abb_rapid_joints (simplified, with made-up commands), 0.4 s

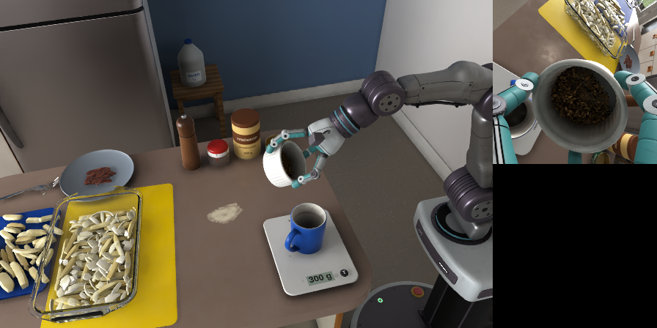R joints 4 3 88 39 76, 509 -29 255, 76 -5 -64, 9 -98 19, 84, tips 0 -47 124, 43 25 123, -43 25 123. Torso joints 576. Camera 699 601 856, -12 -73 -67, -98 21 -5
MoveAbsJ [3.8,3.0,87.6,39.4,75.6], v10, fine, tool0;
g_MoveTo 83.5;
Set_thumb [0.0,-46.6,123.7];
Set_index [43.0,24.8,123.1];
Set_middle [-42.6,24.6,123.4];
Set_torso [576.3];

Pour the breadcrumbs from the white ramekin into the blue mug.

MoveAbsJ [3.9,2.8,87.9,39.2,74.7], v10, fine, tool0;
g_MoveTo 68.5;
Set_thumb [0.0,-21.2,119.6];
Set_index [3.6,2.2,111.1];
Set_middle [-3.6,2.2,111.3];
